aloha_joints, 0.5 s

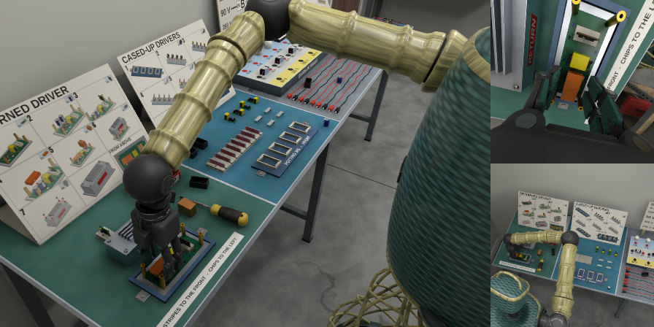R joints 98 -2 70 95 -83 -69 6, 588 279 46, 0 0 -100, -100 3 0, 49. Torso joints 636. Base. Camera 198 647 726, 37 -69 -62, -87 -49 3
[1.717, -0.028, 1.215, 1.665, -1.447, -1.200, 0.101, 0.43, 0.636, 0.000, 0.000, 0.000]

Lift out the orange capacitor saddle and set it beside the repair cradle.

[1.718, -0.028, 1.216, 1.664, -1.445, -1.200, 0.100, 0.17, 0.636, 0.000, 0.000, 0.000]
